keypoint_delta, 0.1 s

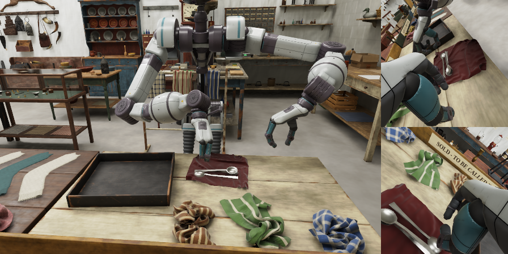R 53 514 952, -1 100 -2, 4 -2 -100, 4, tips 24 40 133, 27 75 136, 9 54 93. L 370 448 972, 0 100 -1, 100 0 3, 41, tips 21 -27 153, 29 -89 155, 6 -88 155. Base. Camera 1402, -1 36 93, 100 2 0

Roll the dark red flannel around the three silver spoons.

R486495496498499504505500504t500500500i500500500m500500500 L500500500505500500496500500t500500500i500500500m500500500 B500500500
